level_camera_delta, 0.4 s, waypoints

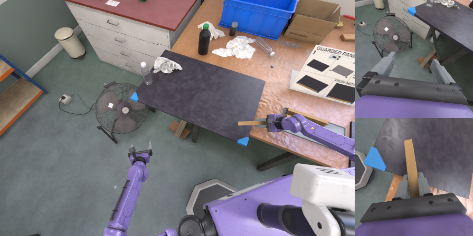R 449 909 409, -47 79 38, -4 -45 89, 25. L -243 918 276, -14 56 82, 99 0 16, 94. Base. Camera 1823, -3 90 44, 100 4 0

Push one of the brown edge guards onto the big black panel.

R356496531548506499475 L500500500 B500500500
